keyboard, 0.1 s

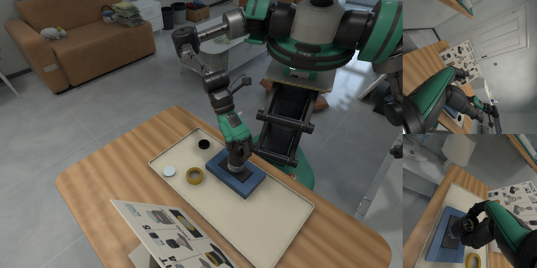R 95 530 451, 0 100 1, 53 1 -85, 49, tips 15 14 124, 24 79 125, 7 79 125, -10 40 61, -21 40 55. L 424 333 345, -93 -17 32, 36 -32 88, 96, tips 15 12 123, 21 -106 124, 4 -106 125, -13 -107 122, -28 -104 102. Base. Camera 667, -2 71 70, 100 3 0

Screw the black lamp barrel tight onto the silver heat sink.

R> f1 e10 x15 ring 0 0 -1 little 0 1 -1
